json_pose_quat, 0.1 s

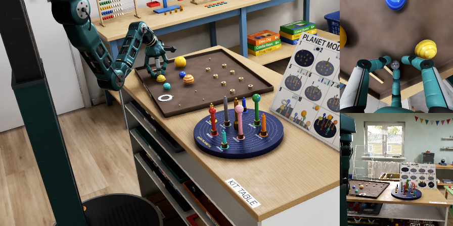R 413 255 21, -1 0 -100, -93 -37 1, 29, tips 0 -24 153, 20 12 152, -19 11 152. Base. Camera -9 -1518 755, 22 86 -46, 94 -31 -12
{"arm": {"position": [0.413, 0.255, 0.021], "rotation": [0.001, 0.827, -0.563, -0.002], "gripper": 0.029, "thumb": [0.000, -0.024, 0.153], "index": [0.020, 0.012, 0.152], "middle": [-0.019, 0.011, 0.152]}, "base": [0.000, 0.000, 0.000]}

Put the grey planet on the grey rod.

{"arm": {"position": [0.413, 0.256, 0.020], "rotation": [0.002, 0.826, -0.563, -0.002], "gripper": 0.019, "thumb": [0.000, -0.019, 0.153], "index": [0.013, 0.007, 0.152], "middle": [-0.013, 0.007, 0.152]}}
